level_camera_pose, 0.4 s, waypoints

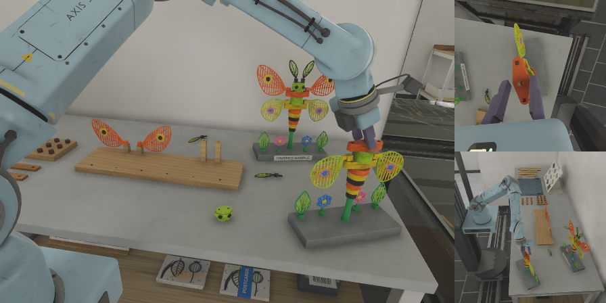R 288 233 525, 48 87 12, 23 1 -97, 33. Base. Camera 464, 2 45 89, 100 -4 0
R572558381548587512523501403033 B500500500

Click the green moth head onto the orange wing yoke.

R566550380547587512523501403033
